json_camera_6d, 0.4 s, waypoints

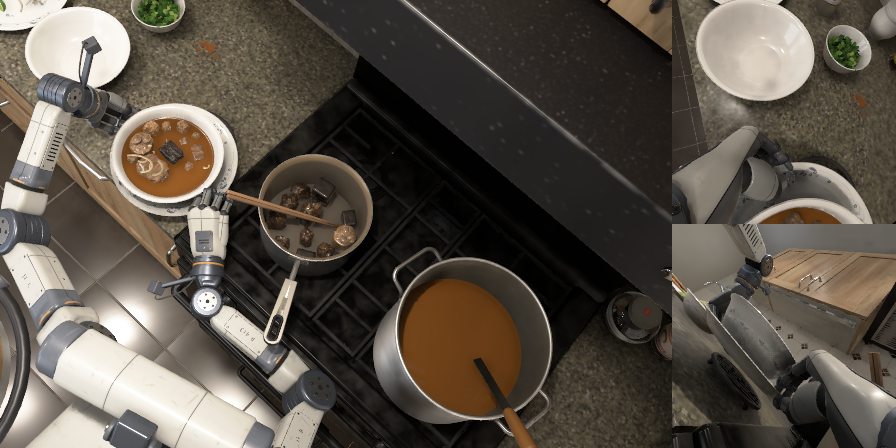R -255 -49 1298, 6 -60 80, -8 -80 -59, 0, tips 16 40 124, 24 52 125, 5 53 124, -13 49 122, -28 51 109. L -407 -224 1342, 71 26 65, 60 26 -76, 0, tips 15 -40 123, 21 -54 125, 3 -51 124, -12 -50 121, -28 -49 109. Camera 1300, 14 -35 -93
{"right": {"position": [-0.255, -0.049, 1.298], "rotation": [-0.994, 0.029, 0.102, -0.084, -0.802, -0.591], "gripper": 0.000, "thumb": [0.016, 0.040, 0.124], "index": [0.024, 0.052, 0.125], "middle": [0.005, 0.053, 0.124], "ring": [-0.013, 0.049, 0.122], "little": [-0.028, 0.051, 0.109]}, "left": {"position": [-0.407, -0.224, 1.342], "rotation": [0.369, -0.929, -0.033, 0.598, 0.264, -0.756], "gripper": 0.000, "thumb": [0.015, -0.040, 0.123], "index": [0.021, -0.054, 0.125], "middle": [0.003, -0.051, 0.124], "ring": [-0.012, -0.050, 0.121], "little": [-0.028, -0.049, 0.109]}}

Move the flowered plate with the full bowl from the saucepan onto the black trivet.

{"right": {"position": [-0.241, -0.076, 1.322], "rotation": [-0.994, 0.028, 0.101, -0.083, -0.804, -0.589], "gripper": 0.000, "thumb": [0.021, 0.077, 0.103], "index": [0.019, 0.035, 0.116], "middle": [0.005, 0.042, 0.118], "ring": [-0.013, 0.049, 0.122], "little": [-0.028, 0.051, 0.109]}, "left": {"position": [-0.391, -0.251, 1.367], "rotation": [0.361, -0.932, -0.032, 0.602, 0.259, -0.755], "gripper": 0.000, "thumb": [0.016, -0.070, 0.108], "index": [0.019, -0.032, 0.114], "middle": [0.005, -0.042, 0.119], "ring": [-0.011, -0.041, 0.117], "little": [-0.027, -0.049, 0.109]}}
